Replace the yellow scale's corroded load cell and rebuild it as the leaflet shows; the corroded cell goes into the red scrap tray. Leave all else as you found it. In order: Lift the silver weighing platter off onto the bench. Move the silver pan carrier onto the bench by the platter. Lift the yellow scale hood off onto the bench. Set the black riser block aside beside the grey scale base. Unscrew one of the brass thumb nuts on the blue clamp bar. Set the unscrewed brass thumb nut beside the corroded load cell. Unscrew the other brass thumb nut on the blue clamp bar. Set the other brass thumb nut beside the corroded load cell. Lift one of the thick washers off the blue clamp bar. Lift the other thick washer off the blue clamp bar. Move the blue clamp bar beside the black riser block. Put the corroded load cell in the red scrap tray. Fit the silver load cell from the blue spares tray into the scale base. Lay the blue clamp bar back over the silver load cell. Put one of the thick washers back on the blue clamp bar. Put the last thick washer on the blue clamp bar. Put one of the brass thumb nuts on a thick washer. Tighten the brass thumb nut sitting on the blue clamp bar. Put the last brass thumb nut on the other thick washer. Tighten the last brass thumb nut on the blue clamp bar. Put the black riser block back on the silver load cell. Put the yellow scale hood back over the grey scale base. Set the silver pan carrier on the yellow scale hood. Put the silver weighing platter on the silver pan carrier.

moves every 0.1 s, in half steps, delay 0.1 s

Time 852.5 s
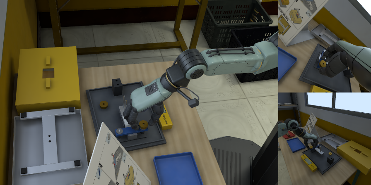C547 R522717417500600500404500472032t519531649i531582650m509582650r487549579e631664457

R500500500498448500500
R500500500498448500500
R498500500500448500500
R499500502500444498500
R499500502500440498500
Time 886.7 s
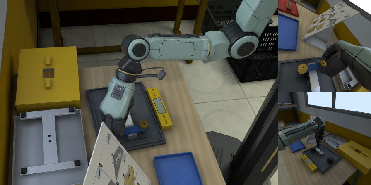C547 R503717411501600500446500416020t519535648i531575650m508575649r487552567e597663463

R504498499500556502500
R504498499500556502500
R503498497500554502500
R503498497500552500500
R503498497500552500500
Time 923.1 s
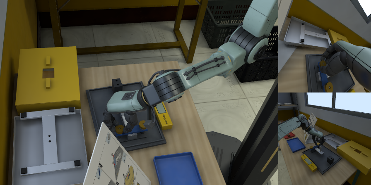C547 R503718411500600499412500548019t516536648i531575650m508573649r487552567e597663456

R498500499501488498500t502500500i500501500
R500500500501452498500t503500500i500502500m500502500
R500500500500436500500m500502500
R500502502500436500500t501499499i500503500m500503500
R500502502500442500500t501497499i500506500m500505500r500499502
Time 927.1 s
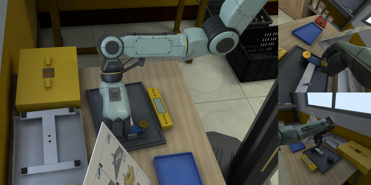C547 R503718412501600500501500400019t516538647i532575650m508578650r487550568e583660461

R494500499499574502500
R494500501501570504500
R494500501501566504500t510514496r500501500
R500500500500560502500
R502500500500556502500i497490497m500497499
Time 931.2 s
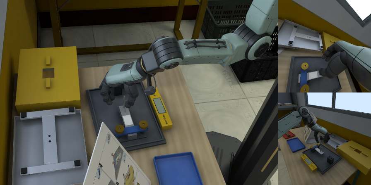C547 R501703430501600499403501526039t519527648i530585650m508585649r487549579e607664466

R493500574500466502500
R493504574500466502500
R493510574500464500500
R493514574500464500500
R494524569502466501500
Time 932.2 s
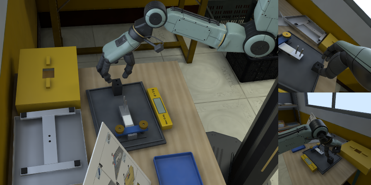C547 R498713463501600500404501472039t520527648i530585650m508585649r487549579e610664467

R500502500
hold
hold
hold
R503522497
R505540495t500501500i500499500m500499500
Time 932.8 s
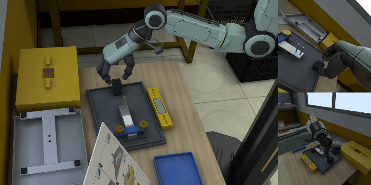C547 R498715462500600500404501472039t520527648i530585650m508585649r487549579e611664467

R503540497t500504500i500495500m500496500
R500528500t500508500i500492500m500492500
R500514500t500510500i500490500m500490500
R500504500499500502500t500510500i500495500m500491500
Rt500504499i500498499m500499499
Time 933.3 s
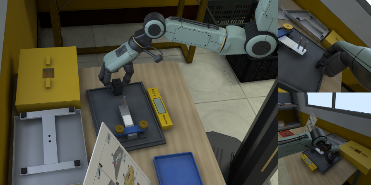C547 R498722462500600500404500472026t520532649i531578650m508578650r487549579e612664467

Rt502519494i499492497m499493496r500500497
R500502500t503531488i498484494m499486493
Rt504534486i498482494m499484493r500500496
Rt504535487i497480494m499482493r500500497
Rt504534487r500500497
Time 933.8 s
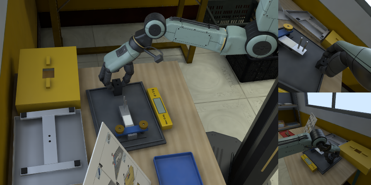C547 R498722462500600500404500472023t520535648i531578650m508578649r487549575e612664467

R500496500r500500497
R500478500t504535486r500501497
R500456498
R502440491r500501497
R505430480
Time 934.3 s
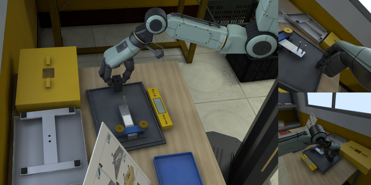C547 R499713461499600500404499472023t520535648i530577650m507577649r487550571e612664467

R512426456r500501497
R519426434
R524434420
R523448416
R519472427
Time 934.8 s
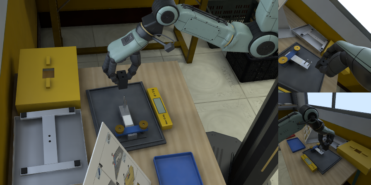C547 R504695443499600500404499472023t520535648i530577650m507577649r487551568e613664468

R514494445498498499500
R509514469
R503526487
R501520496
R502508500
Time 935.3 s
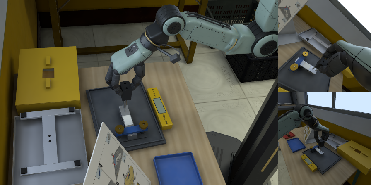C547 R506697435500600499404500472023t520535648i530577650m507577649r487551568e614664468

hold
hold
hold
R500502502498498500500t503535487r500501499
R500504502496498501500
R500506502
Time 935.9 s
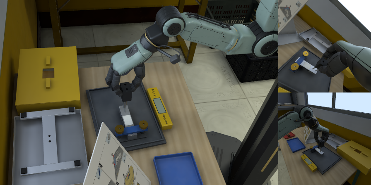C547 R506698435500600498404499471023t520535648i530577650m507577649r487551567e615664468

R500510500
R500512500
R500512500
hold
hold
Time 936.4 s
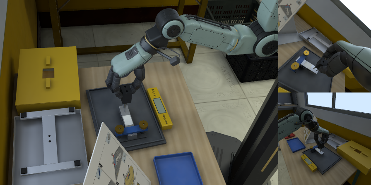C547 R506701435500600498404499471023t519535648i530577650m507577649r487552567e615664468

hold
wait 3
R500520500
R500540500
R500548500
R500550500
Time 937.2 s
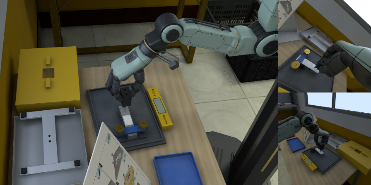C547 R506707435500600498404499471023t519535648i530577650m507577649r487552567e617664469

R500542502
R500528502
R500512500
hold
R502502500
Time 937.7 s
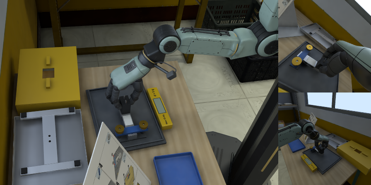C547 R506715435500600497404499471023t519535648i530577650m507577649r487552567e617664469

hold
R500502500
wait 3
Rt501518495i499490497m500491497
Rt500501500i500500501m500499500
Rt500499500i500501500m500501500
hold
Rt500500499i500501499m500501499
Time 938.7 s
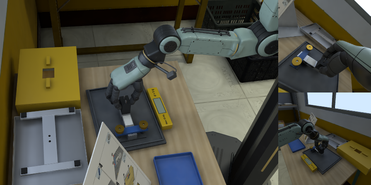C547 R506715435499600497404499471028t519532649i530579651m507579650r487552567e617664469

Rm500501500
Rt500496500i500505500m500505500r500500501
Rt500495500i500505500m500506500r500498506
R500500500t500496501m501504500
Rt500499501i501500500m501500501r500499506
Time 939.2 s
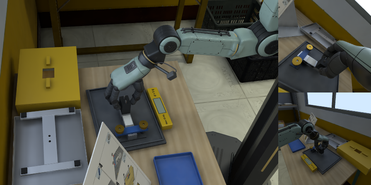C547 R506715435500600498404499471037t519528648i530584650m507585649r487550572e618664469

R500488500r500499506
R500466500t501502500m500499500r500499506
R500452500
R500454500
R500468500
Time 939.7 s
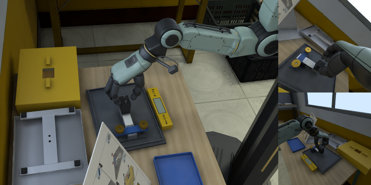C547 R506706435499600497404498471035t520529649i531583650m508584650r487549579e617664469

R500486500r500500501
hold
hold
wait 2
R500498500e498510499
Re496518499
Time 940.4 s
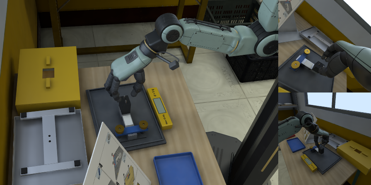C547 R506704435500600498404499471035t520529649i531583650m508584650r487549580e616665469

Re494524499
Re491528498
Re489532498
Re487536497
Re485540497
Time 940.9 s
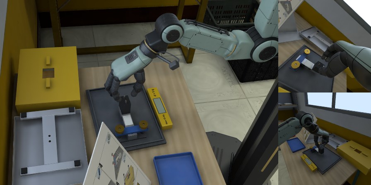C547 R506704435499600497404499471035t520529649i531583650m508584650r487549580e614673468

Re485542496
Re483540496
Re481540496
Re480538495
Re481536496
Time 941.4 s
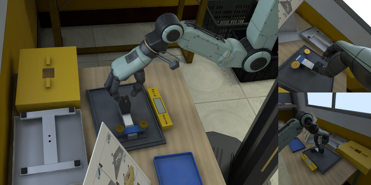C547 R506704435499600497404499471035t520529649i531583650m508584650r487549580e610685467

Re483532496
Re483528496
R500502500e487522497
Re491516498
hold
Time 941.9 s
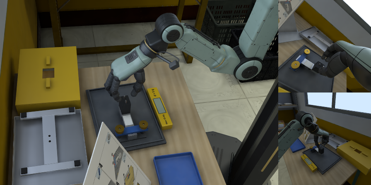C547 R506705435499600497404499471035t520529649i531583650m508584650r487549580e606692466

hold
hold
hold
Rt500499500i500501500
Rt499490502i500514500m500506501r500500502
Rt499465500i500539495m500521500r499504520
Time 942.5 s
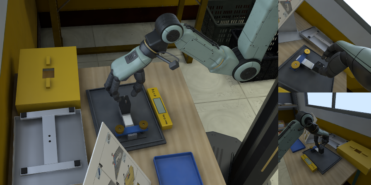C547 R506704435500600498404499471039t519527649i531587650m508585650r487549580e606692466

Rt499444489i498558484m499549491r497535550
Rt499443479i496551480m498556482r495578550
Rt498461479m497547479r498593523
Rt501481485i498516489r501568496
Rm499512492r502535487
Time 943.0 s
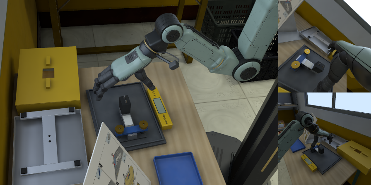C547 R506704435500600497404499471115t518459630i527651630m505652630r483641631e606692466

Rr501515491
Rt501499498
Rt500499499
hold
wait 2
R476498510505486503500t500504502i500495504m500496503r500497503
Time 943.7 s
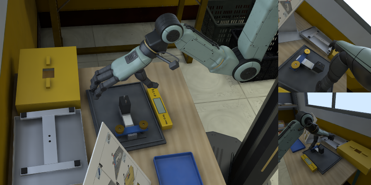C547 R506705435500600498404499471115t519456626i527655626m505656627r484656622e606692466

R452498522509472504500t500506504i500494505m500494505r500495505
R441500527509468504500t500502501i500497502m500497502
R437500528510466506500t500505504i500496502m500498501r500497503
R437498530510464508500t500501501i500499501m500499501r500500501
R440498531510464508500t500504503i500498501m500499501r500500501
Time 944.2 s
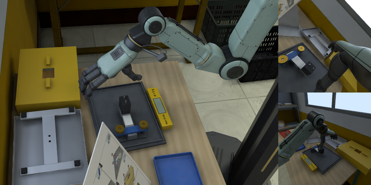C547 R492704442495600505416498445115t519462630i527649631m505651630r484651627e590690466

R440498531510466508500t500510506i500494503m500496502
R437500530508466508500t500501501i500501500m500501500
R437502530509466510500t500497498m500500501
R440502531509466510500
R440500531507464511500
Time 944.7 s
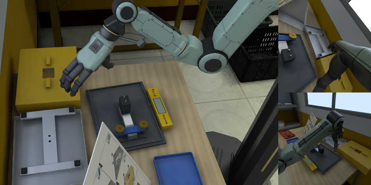C547 R474704451484598510440499420115t519464631i527649632m505650632r484651628e573685469

R438502532505464511500
R438504532505466511500
R440504531505466511500
R440506533503466514500
R440508533503466514500
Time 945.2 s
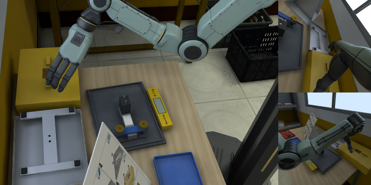C547 R456705459471595507471499404115t519462630i527650631m505650632r484651628e556676476

R440508533503466512500
R440510533501466512500
R447514527501470512500
R456518523500476510500
R462518522500478508500
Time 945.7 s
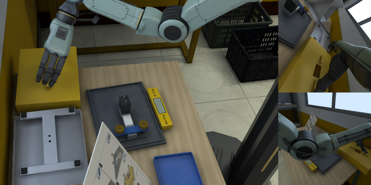C547 R440709467460592498503499400115t519462630i527650631m505650632r484651628e539661483

R473522517499484506500
R484526510499490504500
R493520504
R496508501
R500502500
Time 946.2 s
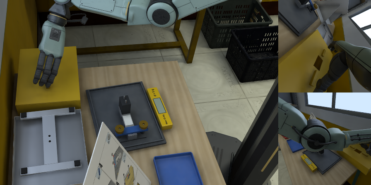C547 R434714470457590492514498401115t519462630i527650631m505650632r484651628e533654485

hold
hold
hold
R500510502
R502518501
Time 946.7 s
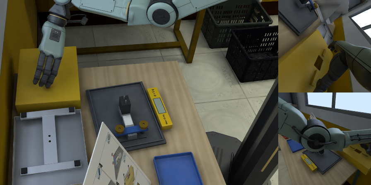C547 R434715471457590492514498401115t519462630i527650631m505650632r484651628e533654486

R502518501
R502516500
R500508500
hold
hold
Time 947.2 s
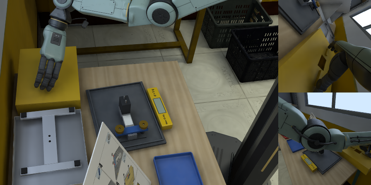C547 R434719471457590492514498401115t519462630i527650631m505650632r484651628e533654486

Rt501501503i500498502m500498502r500497502
Rt500505506i500494505m500495505r500494505
Rt500509507i500491507m500492507r500491508
Rt500510507i500494505m500495505r500495504
Rt501501502i500500499m500494504r500494504
Rt501498498i500496502m500499500r500495503
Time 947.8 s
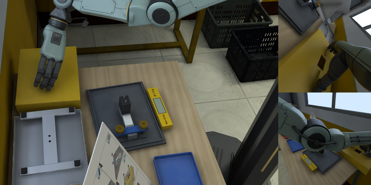C547 R434718471457590492514498401115t519468637i527647635m505642640r484642635e533654486

Rt501502500i500492504m500498500
Rt500509504i500489506m500498500
Rt500513506m500497500
Rt500512507i500490505m500497501r500499501
Ri500489505m500497501
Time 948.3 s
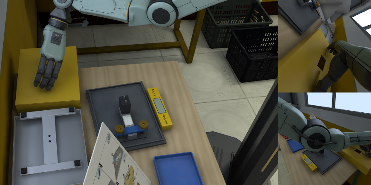C547 R434718471457590492514498401115t519470638i527645636m505638640r484638638e533654486

Rt500511505i500486507m500496502r500497502
R500502500502500500500t501512505i500485507m500497502
Rr499497502
hold
hold
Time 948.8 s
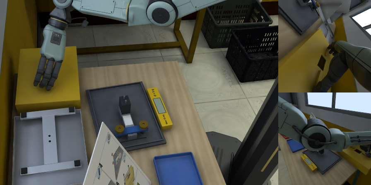C547 R434718471457590492514498401115t519471638i527645636m505634642r484635641e533653486

hold
R500502498
R500500498t500509503
hold
R500498498
hold
R500496500t498507503i500482508
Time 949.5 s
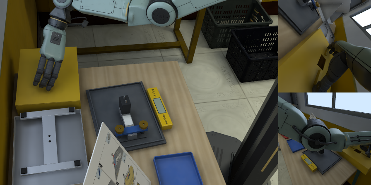C547 R434718471457590493514498401115t520473639i528647636m505634642r483634641e533654486

R500494500
R500492500
R500490500
R500490500
R500492500t500507502i498482507
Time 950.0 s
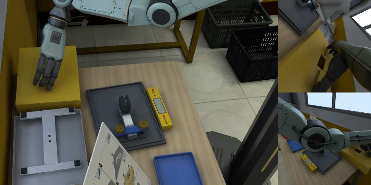C547 R434717471457590493514499401115t519472639i529646636m505634642r483634641e533654485

R500492500
hold
hold
R502496501t498506502i498481508
hold
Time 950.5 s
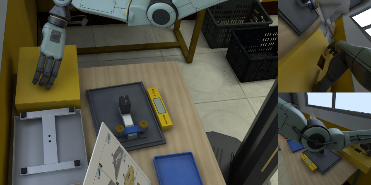C547 R434716471457590493514499401115t521473639i529646636m505634642r483634641e533654485

hold
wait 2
R500498500
Rt498505502i498480509
hold
hold
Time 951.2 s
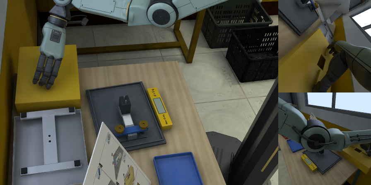C547 R434716471457590493514499401115t520473639i529646637m505634642r483634641e533654485

R500484500t499504501
R500468500i498481508
R502456500t499503501
R502448500i498482507
R502446500t498502500m500501500
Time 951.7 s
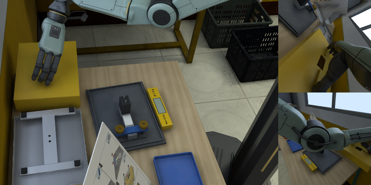C547 R434708471457590493514499401115t520472639i528646637m505634642r483634641e534655485

R502450500
R505460497i499483507
R513466493t498503501i499482508m500499500
R524470488t498504502i499480508
R535468483500498500500t499505502
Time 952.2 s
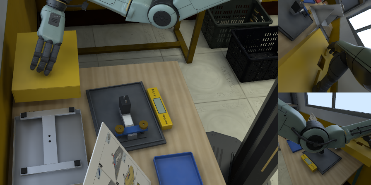C547 R436697470457590493514499401115t520472639i529646637m505635642r483634641e536657484

R548468478t499504501
R557472472500496498500i498481508
R562478468
R564480468498496500500
R564484468t498503501
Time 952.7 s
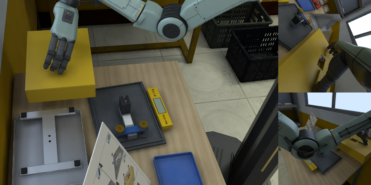C547 R451690463457590492516499401115t521472639i528646637m505634642r483634641e546668480

R566488468500496498500
R566492468i499481508
R566494466500496498500t498502500i499482507m500501500
R566496466
R566498468500496498500
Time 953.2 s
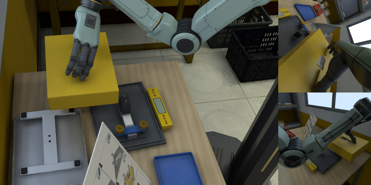C547 R469687453457590491519499402115t521472639i529646637m505635643r483634641e558677476

R566502468t498503501i498482508
R564504468498496499500t498505501i498480508m500499500
R564508468t498505502
R564514468500496498500
R562518468t498504501
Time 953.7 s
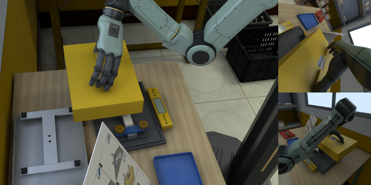C547 R487688444457590490521499402115t520473639i529646637m505634642r483634641e573685471

R559522471500498500500
R552528475500498500500
R542532479498496499500
R530534487
R520536491
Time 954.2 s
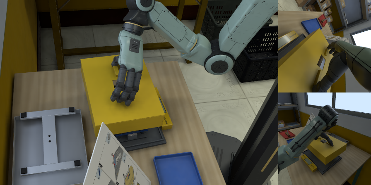C547 R502696437458590488524498403115t520473639i529646637m505634642r483634641e587689469

R513540495
R508542498
R502538500
R502530500
R500516500
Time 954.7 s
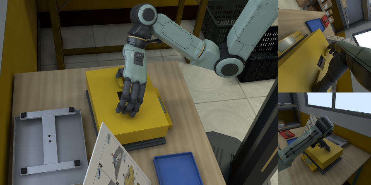C547 R504708436458590488524498403115t520473639i529646637m505634642r483634641e594691468

R500504500t498503501i498480508
hold
hold
hold
R504500501
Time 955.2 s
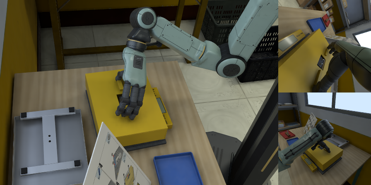C547 R504709436458590488524498403115t520473639i528646637m505634642r483634641e594691468

R504502501502498501500t499503501i498481508
R504506501m500501500
R502510500500500500500
R500514500
R500514500
